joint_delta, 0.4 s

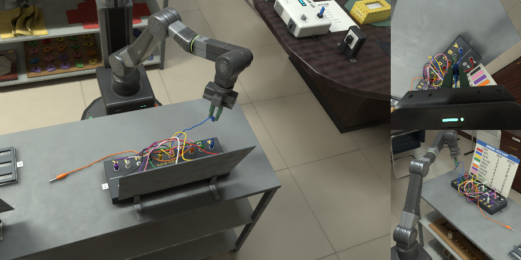R joints -29 41 31 -10 105 69, 643 204 224, 13 -12 -98, 69 73 0, 14. Torso joints 227. Base. Camera 1375 -250 1232, -54 29 -79, 33 94 12

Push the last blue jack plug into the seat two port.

R512524508404373361486 B500500500
